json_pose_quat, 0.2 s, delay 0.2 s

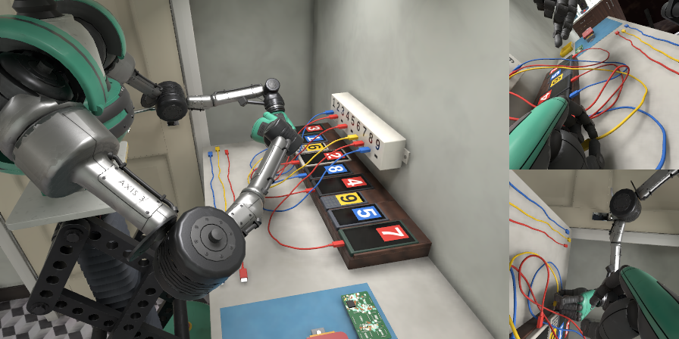R 445 79 1009, 59 57 -57, -60 78 15, 11, tips 15 28 125, 15 65 125, 6 44 74, -10 40 66, -22 39 59. L 491 221 882, -4 -16 -99, 0 99 -16, 0, tips 18 -38 106, 20 -53 108, 7 -44 68, -10 -41 61, -21 -40 55. Base. Camera 209 -687 1418, 18 83 -52, 97 -25 -6
{"right": {"position": [0.445, 0.079, 1.009], "rotation": [0.410, -0.252, 0.851, 0.212], "gripper": 0.011, "thumb": [0.015, 0.028, 0.125], "index": [0.015, 0.065, 0.125], "middle": [0.006, 0.044, 0.074], "ring": [-0.010, 0.040, 0.066], "little": [-0.022, 0.039, 0.059]}, "left": {"position": [0.491, 0.221, 0.882], "rotation": [0.022, -0.002, -0.997, 0.078], "gripper": 0.000, "thumb": [0.018, -0.038, 0.106], "index": [0.020, -0.053, 0.108], "middle": [0.007, -0.044, 0.068], "ring": [-0.010, -0.041, 0.061], "little": [-0.021, -0.040, 0.055]}, "base": [0.000, 0.000, 0.000]}

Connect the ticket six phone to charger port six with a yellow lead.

{"right": {"gripper": 0.012, "thumb": [0.015, 0.028, 0.124], "index": [0.015, 0.066, 0.125], "middle": [0.006, 0.043, 0.073], "little": [-0.021, 0.039, 0.059]}, "left": {"position": [0.493, 0.220, 0.882], "rotation": [0.020, -0.006, -0.996, 0.083], "thumb": [0.018, -0.042, 0.104], "index": [0.020, -0.049, 0.106], "little": [-0.021, -0.041, 0.054]}}
